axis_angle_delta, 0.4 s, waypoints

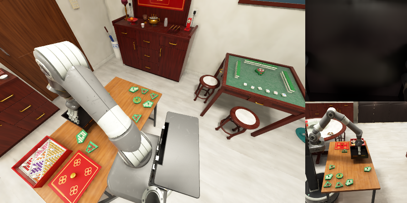R 586 -192 116, 1 0 -100, 21 98 0, 152, tips 0 -93 175, 30 96 175, 0 96 176, -30 96 175. Base. Head -76 53. Camera -42 85 812, 15 -58 -80, -97 -25 0

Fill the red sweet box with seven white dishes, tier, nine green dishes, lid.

position: 3.3 11.2 3.0; rotation: 0.44 0.42 -0.79 0.6; thumb: 0.0 -2.7 -1.7; index: 0.0 1.4 -0.7; middle: 0.0 1.6 -0.9; ring: 0.0 1.6 -0.9
base: 0.0 0.0 0.0
